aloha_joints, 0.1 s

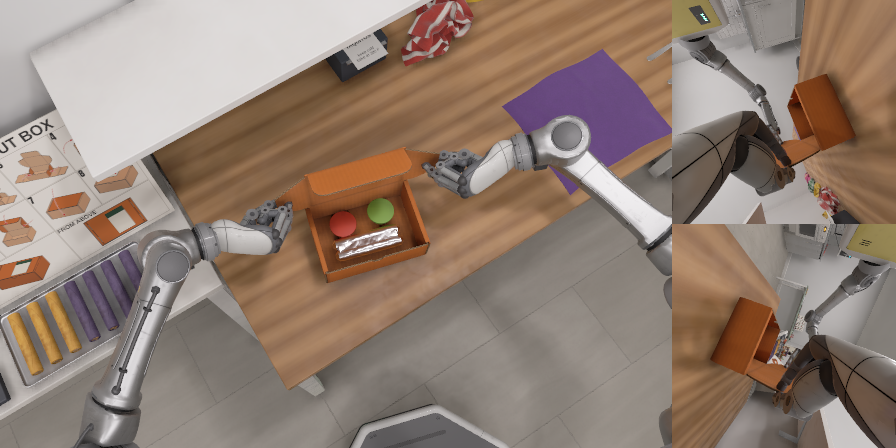R joints 39 48 -38 80 -48 58 23, 678 -134 151, 68 65 -34, -69 72 0, 0, tips 17 39 133, 18 58 135, 7 48 69, -11 45 61. L joints 39 54 -29 100 123 -53 -134, 676 150 149, 69 -64 -35, 68 73 0, 0, tips 17 -41 133, 18 -59 135, 7 -48 68, -11 -47 60. Torso joints 719. Base. Camera 282 128 1136, 32 -6 -95, -27 -96 -3
[0.677, 0.934, -0.511, 1.744, 2.140, -0.925, -2.339, 0.00, 0.017, -0.041, 0.133, 0.018, -0.059, 0.135, 0.007, -0.048, 0.068, -0.011, -0.047, 0.060, 0.688, 0.844, -0.665, 1.392, -0.836, 1.004, 0.395, 0.00, 0.017, 0.039, 0.133, 0.018, 0.058, 0.135, 0.007, 0.048, 0.069, -0.011, 0.045, 0.061, 0.719, 0.000, 0.000, 0.000]

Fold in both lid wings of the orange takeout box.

[0.634, 0.954, -0.509, 1.817, 2.102, -0.831, -2.309, 0.00, 0.018, -0.056, 0.128, 0.021, -0.041, 0.128, 0.007, -0.048, 0.068, -0.011, -0.047, 0.060, 0.642, 0.856, -0.645, 1.464, -0.859, 0.920, 0.414, 0.00, 0.017, 0.053, 0.128, 0.022, 0.038, 0.127, 0.007, 0.049, 0.067, -0.011, 0.047, 0.060, 0.719, 0.000, 0.000, 0.000]
